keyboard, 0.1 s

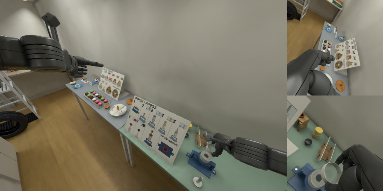R 356 508 238, -1 100 0, 44 0 90, 28, tips 16 18 124, 14 76 125, 6 45 63, -10 42 56, -22 42 51. L -243 152 446, 45 43 78, 89 -23 -39, 96, tips 15 12 123, 21 -106 124, 4 -106 125, -13 -107 122, -28 -104 102. Base. Head 6 36. Camera 696, 0 58 81, 100 0 0

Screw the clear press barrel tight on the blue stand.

R> e11 x15
